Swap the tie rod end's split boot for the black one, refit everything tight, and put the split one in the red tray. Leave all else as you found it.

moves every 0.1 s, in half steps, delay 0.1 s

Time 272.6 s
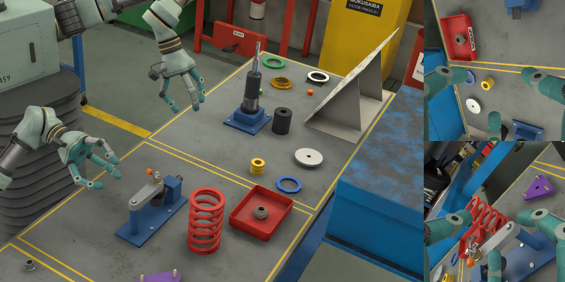C535 R449701498581522446470595495060t500462646i533519646m467519647e357729495 L496685558537588472409541507069t500543646i537479646m463479646e485630644

R461460423509504516500
R475474452
hold
hold
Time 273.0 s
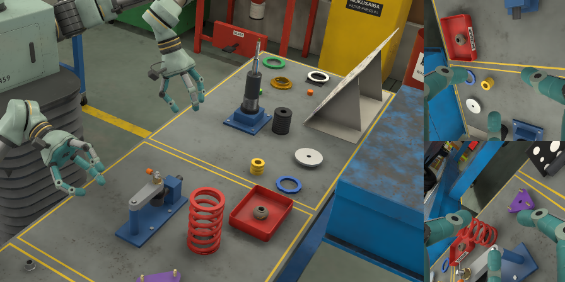C535 R444695485578532446462593500060t500462646i533519646m467519647e354718482 L496685558537588472409541507069t500543646i537479646m463479646e485630644

hold
hold
R497498501
R497500501
hold
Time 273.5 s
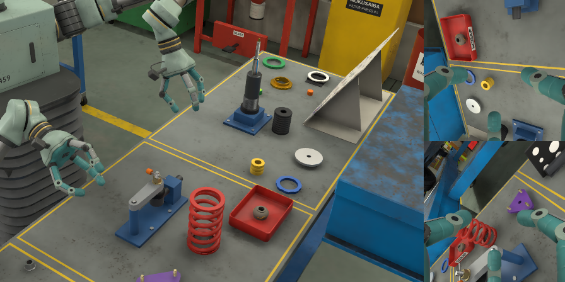C535 R444695485578532446462593500060t500462646i533519646m467519647e354718482 L496685558537588472409541507069t500543646i537479646m463479646e485630644

R498500499
hold
hold
hold
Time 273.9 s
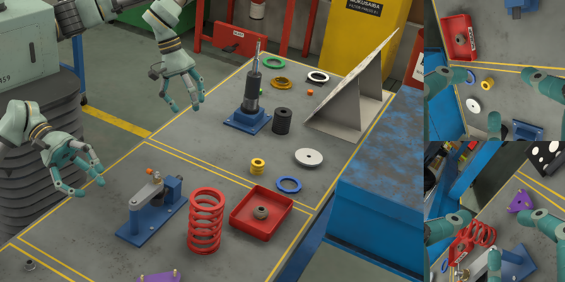C535 R444695485578532446462593500060t500462646i533519646m467519647e353718482 L496685558537588472409541507069t500543646i537479646m463479646e485630644

hold
hold
hold
hold
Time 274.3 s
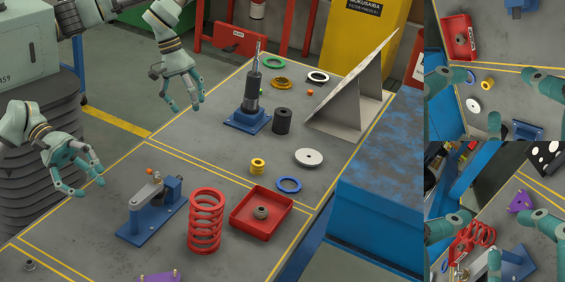C535 R444695485578532446462593500060t500462646i533519646m467519647e353718482 L496685558537588472409541507069t500543646i537479646m463479646e485630644

hold
hold
hold
hold
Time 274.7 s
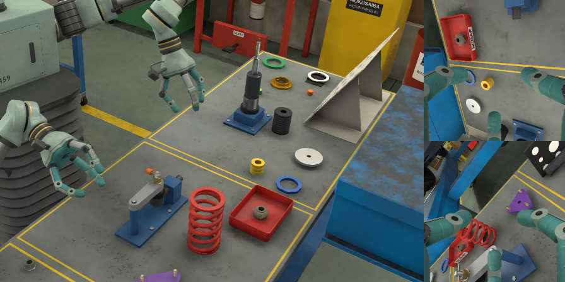C535 R444695485578532446462593500060t500462646i533519646m467519647e353718482 L496685558537588472409541507069t500543646i537479646m463479646e485630644

done
